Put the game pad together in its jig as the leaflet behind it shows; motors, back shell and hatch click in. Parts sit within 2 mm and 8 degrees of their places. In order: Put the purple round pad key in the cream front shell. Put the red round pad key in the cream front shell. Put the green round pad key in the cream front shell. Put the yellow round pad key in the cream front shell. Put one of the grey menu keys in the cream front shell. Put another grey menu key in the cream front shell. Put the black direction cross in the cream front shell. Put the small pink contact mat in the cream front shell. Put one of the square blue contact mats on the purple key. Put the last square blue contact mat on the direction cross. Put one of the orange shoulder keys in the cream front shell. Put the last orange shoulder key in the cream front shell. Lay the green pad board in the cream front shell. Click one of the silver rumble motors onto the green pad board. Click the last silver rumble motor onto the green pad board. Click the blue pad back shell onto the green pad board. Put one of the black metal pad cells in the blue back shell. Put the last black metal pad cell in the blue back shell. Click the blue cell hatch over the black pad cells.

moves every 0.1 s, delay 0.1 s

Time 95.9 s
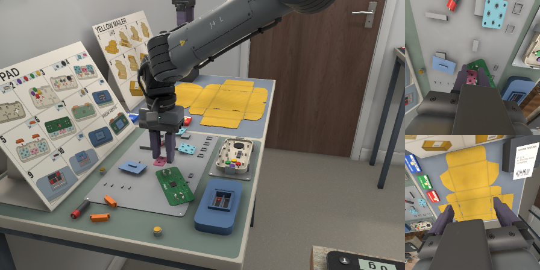C527 R486556570500600500523500597094e567510536 L480607433499600500596501473025e540504392

L545500518500499499500
L545500518
L544501518500499500500
L545501518500499500500
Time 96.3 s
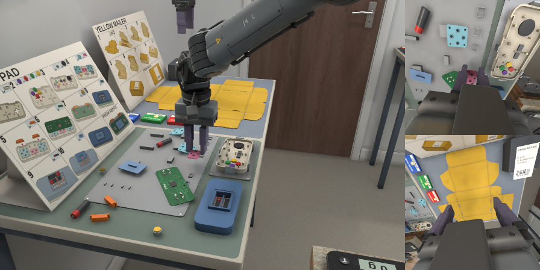C527 R486556570500600500523500597094e567510536 L503607443500600500597500474025e552500388

L544500518500499500500
L543500517500499500500
L538501515
L530502512
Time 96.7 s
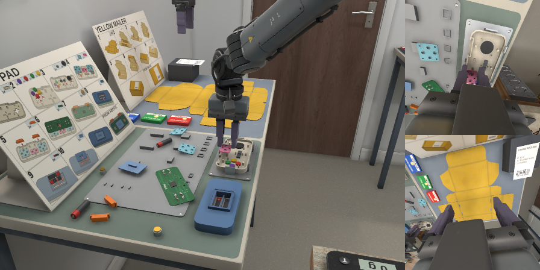C527 R486556570500600500523500597094e567510536 L520607449500600500597500476025e555498386

L517502508
L508503504500499500500
L503504501
L501504500
